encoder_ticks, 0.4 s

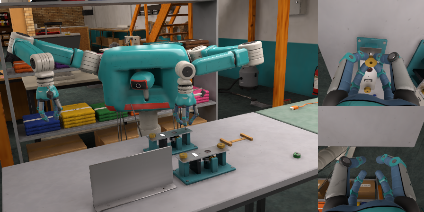R joints 106 86 -102 112 -72 77 -30, 419 -365 165, 0 1 -100, -32 -95 -1, 34, tips 0 -24 123, 24 0 123, 0 24 123, -24 0 123. L joints 88 56 -80 119 -85 81 156, 384 165 104, -1 -1 -100, 26 97 -1, 19, tips 0 16 122, 16 0 122, 0 -17 122, -17 0 122. Torso joints 432. Camera 1581 59 522, -96 0 -28, 1 100 -5
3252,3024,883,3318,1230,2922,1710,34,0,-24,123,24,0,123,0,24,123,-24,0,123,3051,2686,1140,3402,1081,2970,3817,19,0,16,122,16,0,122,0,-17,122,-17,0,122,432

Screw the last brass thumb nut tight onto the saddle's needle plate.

3252,3024,883,3318,1230,2922,1710,34,0,-24,123,25,0,123,0,24,123,-24,0,123,3050,2683,1134,3409,1069,2968,3911,5,0,4,115,-2,0,112,0,1,112,1,0,112,432
